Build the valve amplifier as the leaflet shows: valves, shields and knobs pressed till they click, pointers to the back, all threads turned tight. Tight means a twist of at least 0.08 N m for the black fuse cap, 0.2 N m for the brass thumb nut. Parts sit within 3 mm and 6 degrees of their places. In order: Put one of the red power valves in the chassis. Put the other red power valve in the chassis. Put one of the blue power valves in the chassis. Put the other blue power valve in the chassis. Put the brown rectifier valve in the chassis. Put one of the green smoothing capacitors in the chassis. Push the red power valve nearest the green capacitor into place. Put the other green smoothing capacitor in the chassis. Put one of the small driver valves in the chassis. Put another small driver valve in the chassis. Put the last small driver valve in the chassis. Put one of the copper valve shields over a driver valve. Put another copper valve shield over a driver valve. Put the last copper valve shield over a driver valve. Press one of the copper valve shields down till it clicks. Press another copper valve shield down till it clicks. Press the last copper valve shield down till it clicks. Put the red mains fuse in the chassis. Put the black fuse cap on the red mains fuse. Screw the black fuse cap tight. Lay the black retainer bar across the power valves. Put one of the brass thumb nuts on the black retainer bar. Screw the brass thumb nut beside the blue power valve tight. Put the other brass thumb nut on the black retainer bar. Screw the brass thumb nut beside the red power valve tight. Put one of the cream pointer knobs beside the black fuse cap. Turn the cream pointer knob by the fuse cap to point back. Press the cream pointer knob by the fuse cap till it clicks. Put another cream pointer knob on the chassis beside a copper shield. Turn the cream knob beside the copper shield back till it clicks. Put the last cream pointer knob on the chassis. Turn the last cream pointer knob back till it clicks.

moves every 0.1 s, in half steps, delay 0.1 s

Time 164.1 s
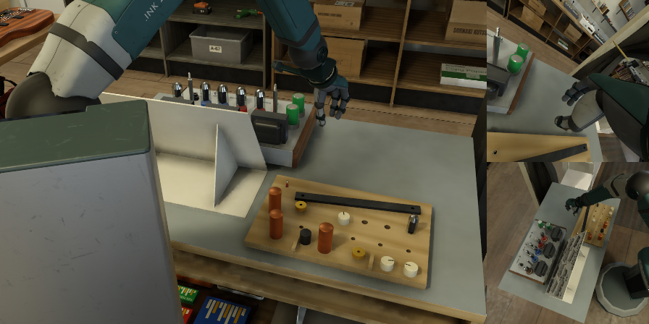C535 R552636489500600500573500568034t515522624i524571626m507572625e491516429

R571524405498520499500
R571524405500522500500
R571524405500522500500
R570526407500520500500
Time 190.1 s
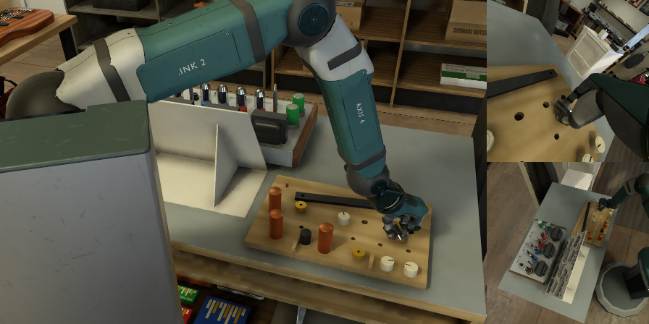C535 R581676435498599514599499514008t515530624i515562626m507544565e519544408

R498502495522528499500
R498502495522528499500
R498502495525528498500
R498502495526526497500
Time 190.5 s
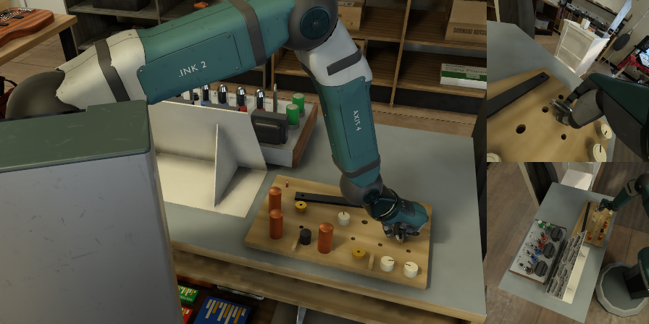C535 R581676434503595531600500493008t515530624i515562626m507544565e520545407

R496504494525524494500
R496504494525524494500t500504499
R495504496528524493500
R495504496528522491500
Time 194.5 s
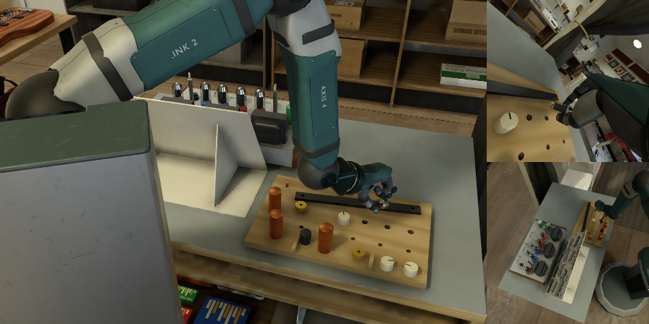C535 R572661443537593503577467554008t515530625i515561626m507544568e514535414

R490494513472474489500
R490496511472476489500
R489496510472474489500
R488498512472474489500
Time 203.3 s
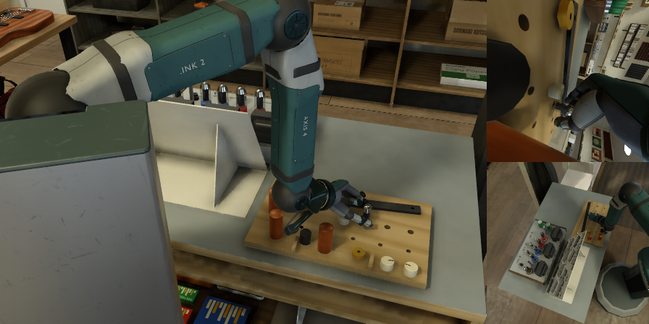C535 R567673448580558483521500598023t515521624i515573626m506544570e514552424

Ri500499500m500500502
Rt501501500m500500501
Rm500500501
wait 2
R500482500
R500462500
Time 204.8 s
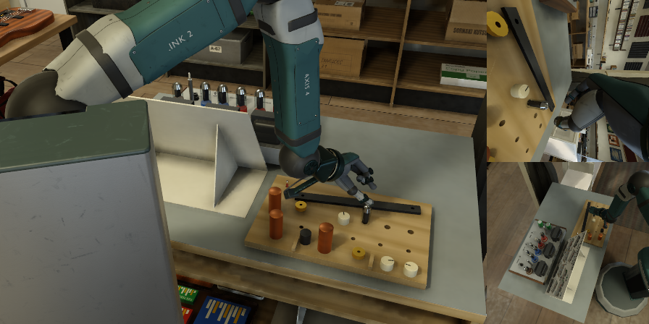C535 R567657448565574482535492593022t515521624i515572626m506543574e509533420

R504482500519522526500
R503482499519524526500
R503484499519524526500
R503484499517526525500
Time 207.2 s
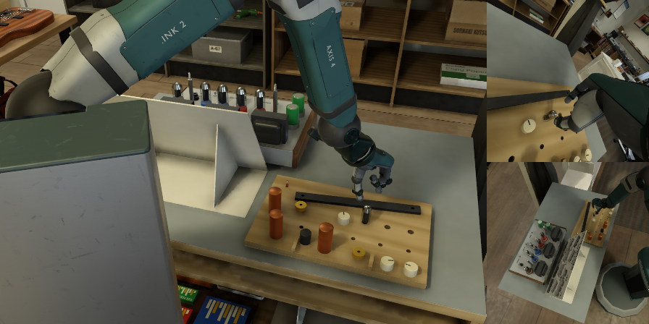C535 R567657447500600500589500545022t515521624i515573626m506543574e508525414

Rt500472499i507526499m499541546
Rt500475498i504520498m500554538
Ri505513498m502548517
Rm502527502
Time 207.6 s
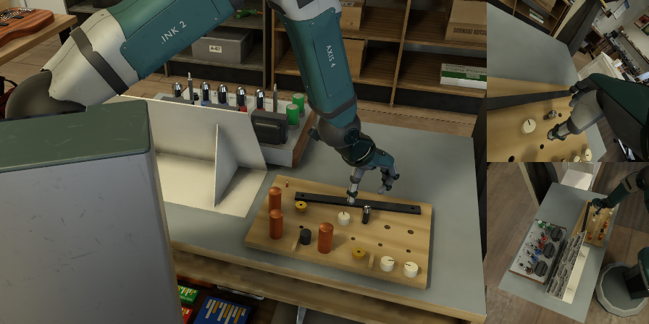C535 R566657447500600500589500545081t515494624i521600626m505579623e508525414

hold
Rm500504499
hold
Rm500501500
hold
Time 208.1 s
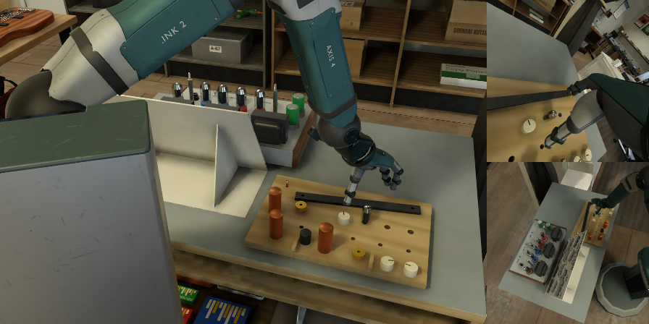C535 R567657447500600500589500545096t515488623i523604625m506606625e508525414

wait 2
R500506500t500506501i501497501m500496500
R500512500t500516501i501488501m500488500
Rt500515501m500488500
Rt500512500i500491499m500488500
Rt500512500i500492499m500488500
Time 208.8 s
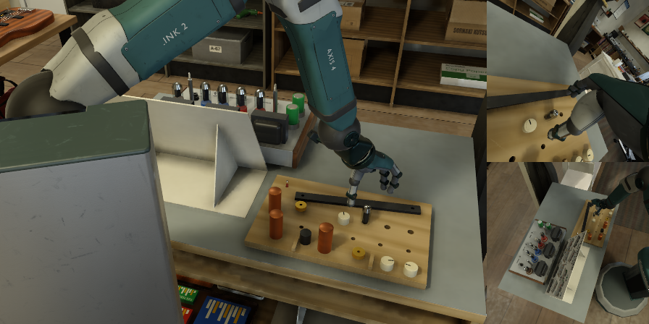C535 R567659447500600500589500545078t515502624i524593626m506596625e509526414

Rt500514500i500490500m500488500
Rt500513500i500488500m500488500
Rt500509500i500488500m500488500
Rt500502500i500494500m500495500
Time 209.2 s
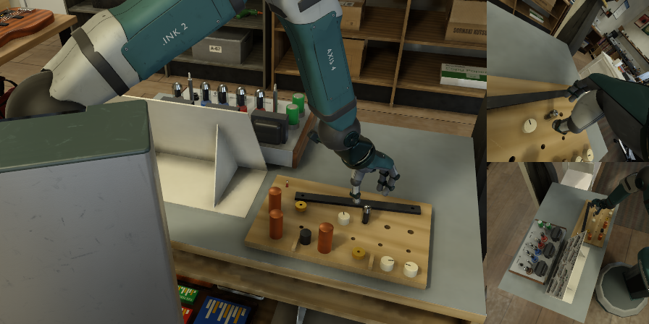C535 R567659447500600500589500545050t515516625i524582626m506581625e509526414

Rt500502500i500495500m500495500
Ri500498500m500498500
R498512499t500503500i500496500m500496500
R498530499t500503499
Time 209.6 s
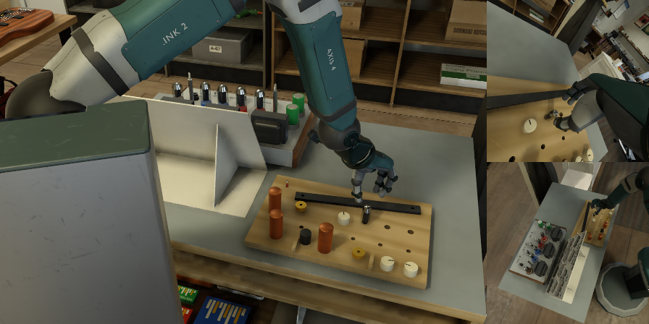C535 R567659447500600500589500545038t515520625i524574626m506574625e509526414

R497544501t500501500i500499500m500499500
R497552501
R500542500
R500522500
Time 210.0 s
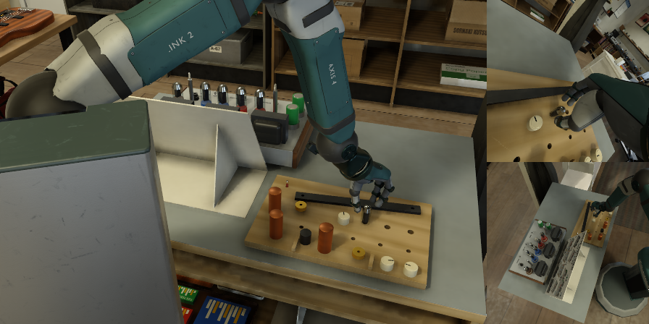C535 R566667448500600500589500545035t515522624i524572626m506572625e512533416

R500506500
Ri500499500
hold
Rt500507500i500492500m500493500
R500500500t500502500i500498500m500499500
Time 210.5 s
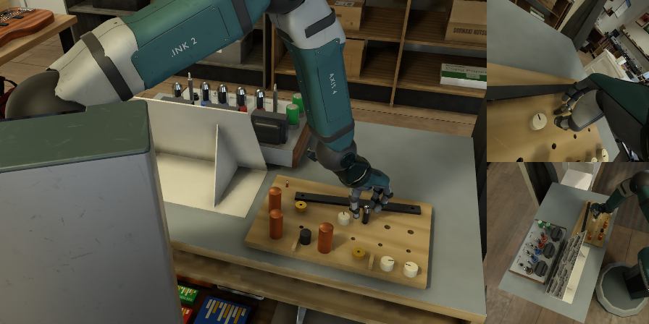C535 R566670447500600500589500545035t515522625i524571626m506572625e513536416

Rt500507499i499497499m500497499
Rt500505500i500494500m500495500
Ri500495500m500495500
Rt500503500i500495500m500496500
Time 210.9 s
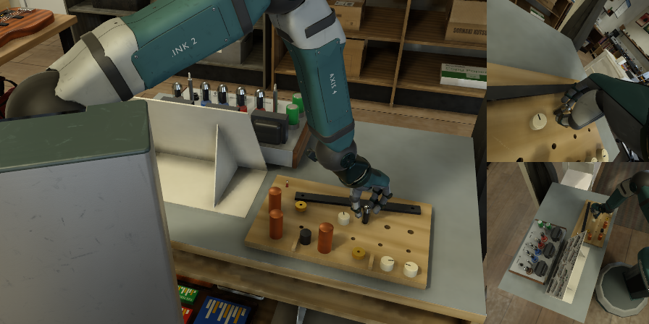C535 R566670447500600500589500545023t515529624i524566625m506567625e513536416

Rt500504500i500497500m500495500
Rt500503499i500497499m500498499
Rt500507498i499496499m500497499
Rt500508497m500497498
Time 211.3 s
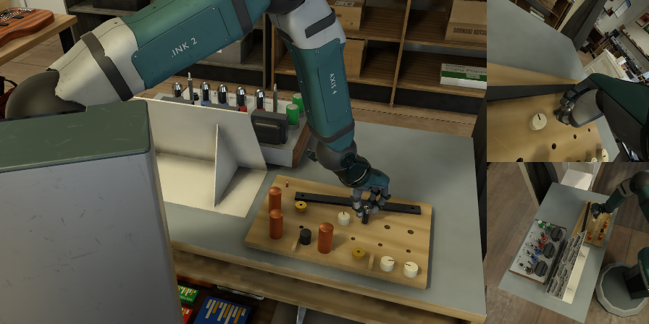C535 R566670448500600500589500545016t516531625i524561626m506562625e513536416

Rt501509498i499496499m500496499
Ri500495499
hold
hold
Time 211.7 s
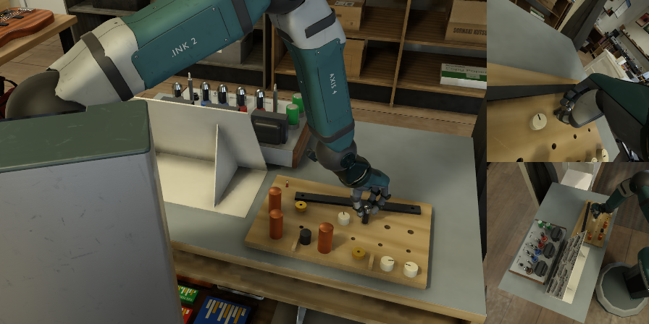C535 R566670448500600500589500545014t515532624i524561625m506562625e513536416

hold
R500482500
R498460504
R489434519500496500500
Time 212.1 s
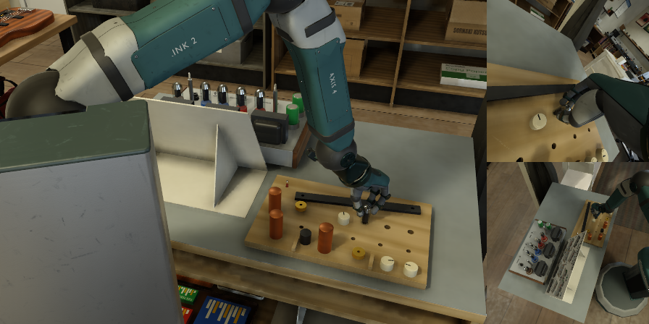C535 R566670447500600500589500545014t516532624i524560626m506562625e512534416

R477418540500490500500
R469416561500486500500
R463424575499484502500t501509497i499495498m500495498
R458434586499482502500t501510497i499494498m500494498
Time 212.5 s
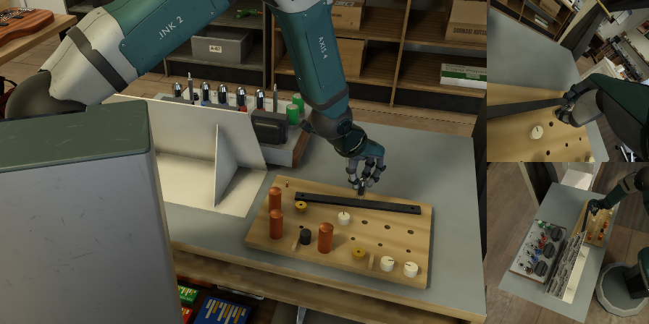C535 R562653455501600500586499550014t516532624i524560626m506562625e504522417

R453442591500480500500
R452448594500480500500
R450452598500480500500
R449458600500480500500
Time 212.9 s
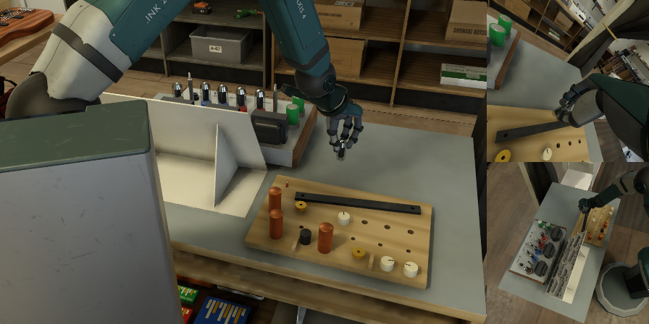C535 R553640473501600500578500562013t516532624i524559625m507562625e494514422

R448460602500480500500
R448462602500480500500
R446464601500480500500
R446468603500482500500
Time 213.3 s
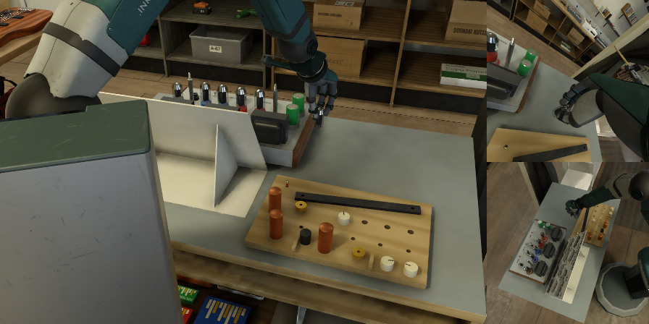C535 R543631494500600500568500573013t516532624i524559625m507562625e486512429

R446470603502482501500
R446474603502482501500
R445478604500482500500
R447484605500484500500
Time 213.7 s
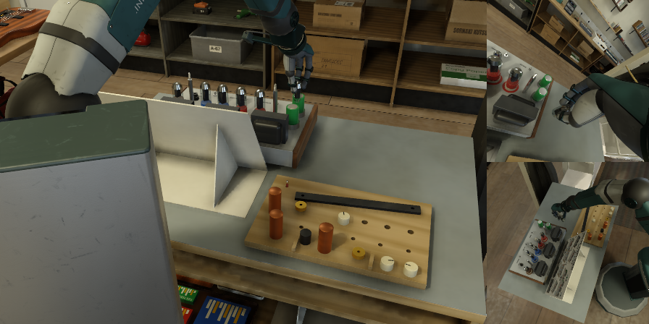C535 R532625516500600500557500582013t516532624i524559625m507562625e480514436

R447490605502484501500
R446502603502484501500
R446516601502486501500
R449538595502486501500
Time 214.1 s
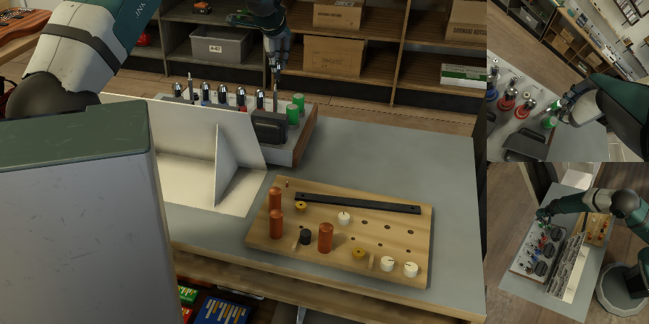C535 R521623538500600499547501588013t516532624i524559625m507562625e476523445

R457560584501488498500
R467584562503492499500
R479596541503496499500
R489584519
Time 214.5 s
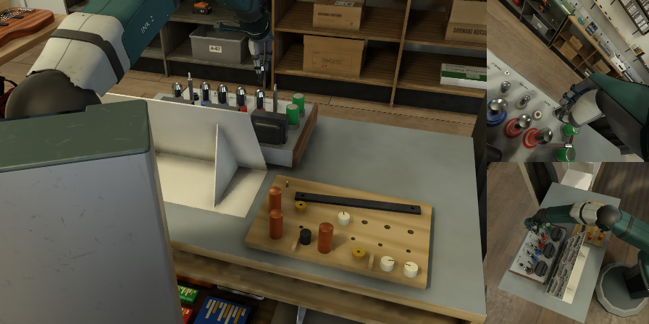C535 R512635555500600499539501592013t516532624i524559625m507562625e474541456

R497562505
R500534500
R501516498t502510497i498494498m499494497
hold
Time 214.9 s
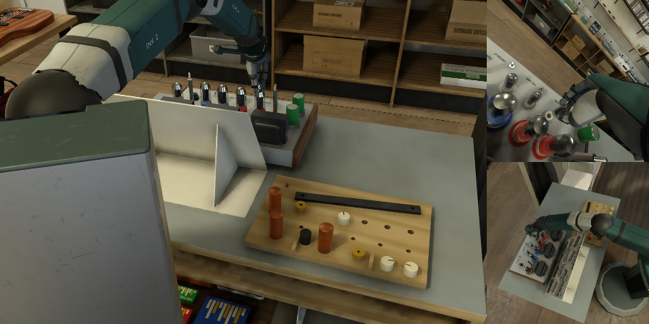C535 R511648558500600500538500592013t516532624i524559625m507562625e474553459

R500502500500500500500
R500500500
hold
hold
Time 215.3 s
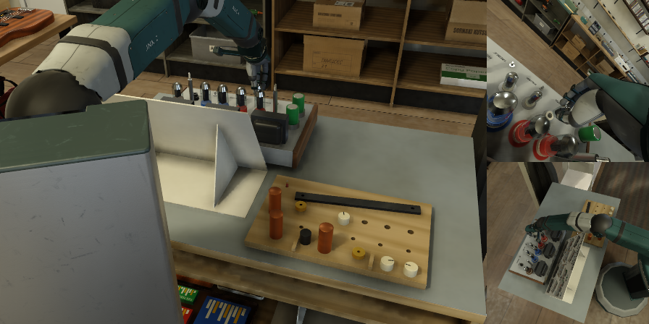C535 R511649558500600500538500592013t516532624i524560625m506561625e474553459

R498514499
R497528501
R497530501
R499520502
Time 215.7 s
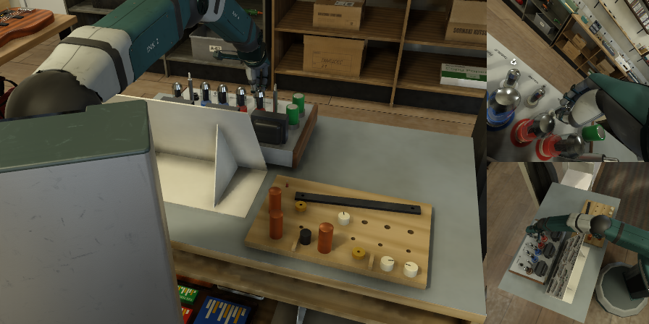C535 R510653558500600500538500592013t516532624i524560625m506561625e474555459

R500512500
R500506500
hold
hold
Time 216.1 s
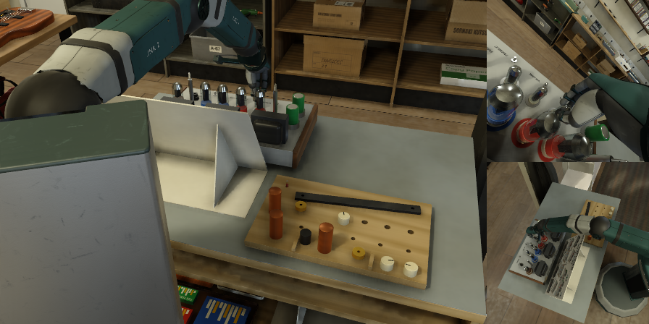C535 R510655558500600500538500592013t516532624i524559625m506561625e474558459

R503502499
R504502497
hold
Rt500511497
hold
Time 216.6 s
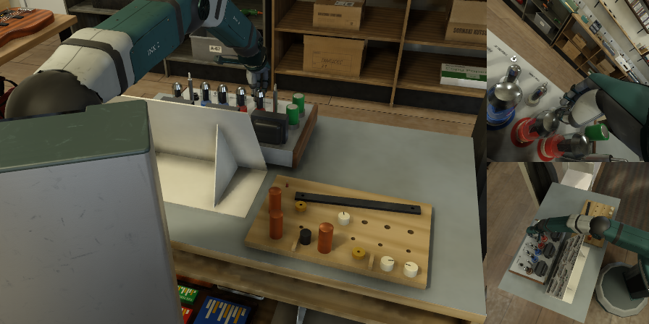C535 R511655558500600500538500592013t516532624i524559625m506561625e474558459

hold
R501502498
hold
R499502497
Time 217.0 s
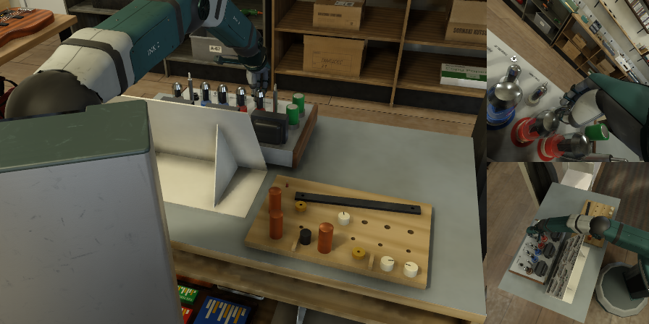C535 R511655558500600500538500592013t516532624i524559625m506561625e474558459

hold
hold
hold
R500502500
R498502499
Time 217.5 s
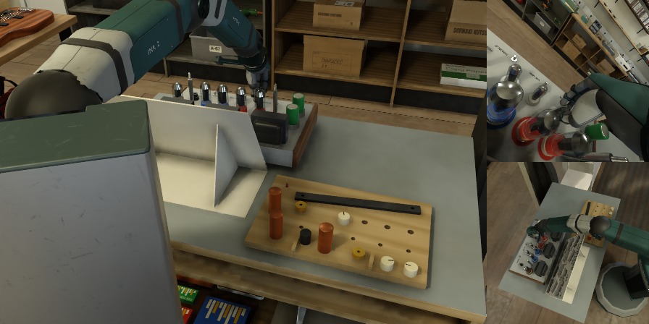C535 R511655557500600500538500592013t516532624i524559625m506561625e474557459

hold
hold
hold
R497502501
R496502503t499511497m500496499
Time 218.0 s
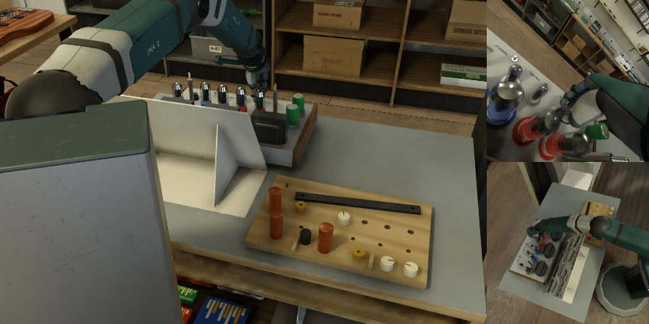C535 R510655557500600500538500592013t516532624i524559625m506561624e474557459

hold
hold
hold
R501502503
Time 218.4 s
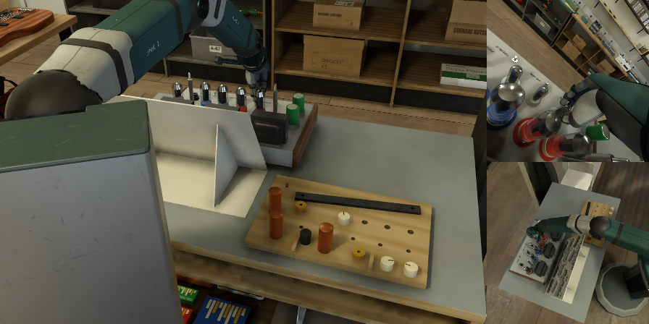C535 R510655558500600500538500592013t515532624i524559625m506561625e474557459

R500502504
hold
R499502502
hold
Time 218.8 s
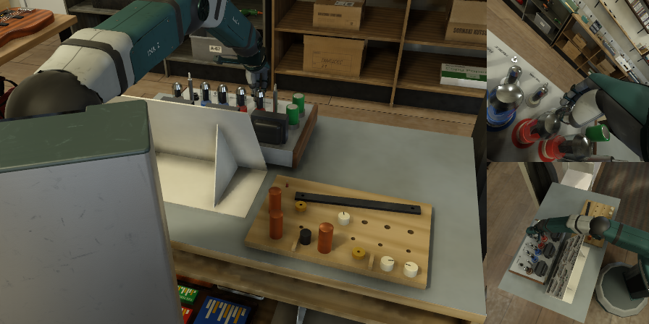C535 R510655558500600500538500592013t514532624i524559625m506562625e474558459

hold
R502502501
R504502500
Rt502511497i499495499m500495498
hold
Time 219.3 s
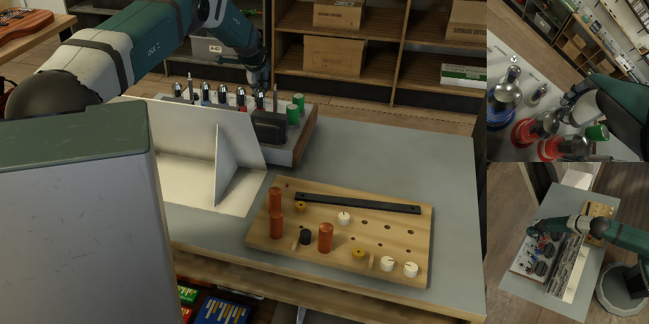C535 R511655558500600500538500592013t514532624i524559625m506562625e474558459

hold
R502502501
R503502499
hold
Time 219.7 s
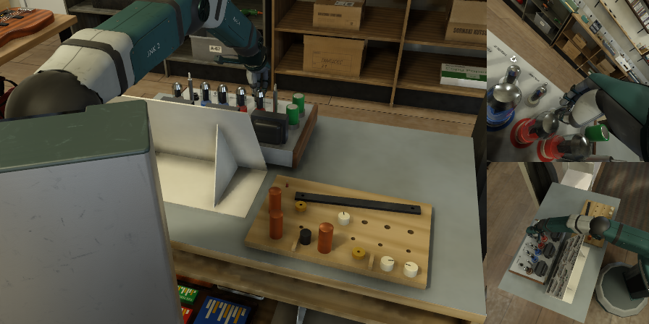C535 R511655558500600500538500592013t515532624i524559626m506562625e474559459

hold
R503502499
R502502496
R502502496
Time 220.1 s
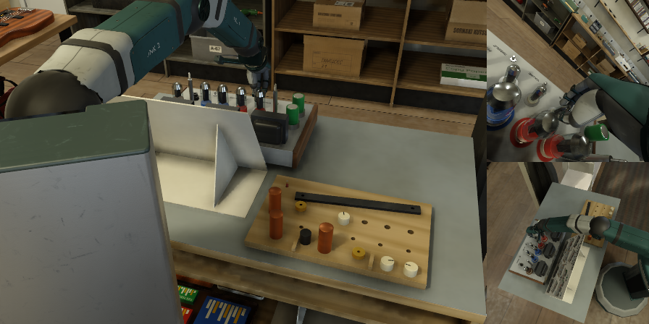C535 R511655558500600500538500592013t515532624i524559626m506562625e474558459

hold
hold
R501490498
R501478498
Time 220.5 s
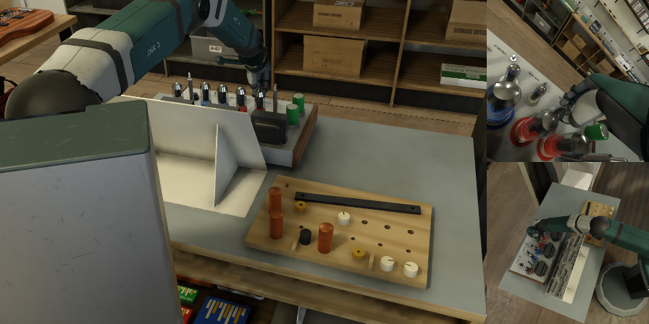C535 R511655558500600500538500592013t515532624i524559626m506562625e474558459

R502468501t501509498
R502466501
R500474500
R500488500
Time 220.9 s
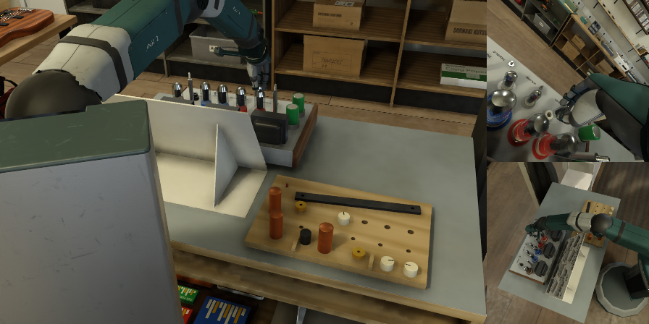C535 R511649558500600500538500592014t515532624i524559626m506562625e474553459

hold
hold
Rt502508498m500496499
Ri499496499
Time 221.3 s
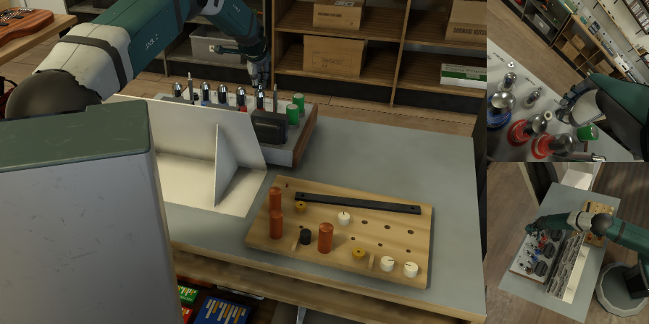C535 R511648558500600500538500592014t515532624i524559626m506562625e474552458

hold
Rt501508498
Rt500507498
R497508501t500506498m500497498
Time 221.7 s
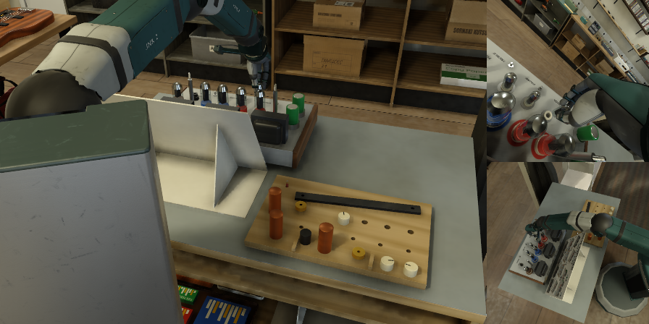C535 R511648558500600500538500592014t516532625i523560626m506561625e474552458

R494518504m500497499
R494526504i500496499
R497526501t501509498i499496498
R500516500t501510498i499495498m500496498
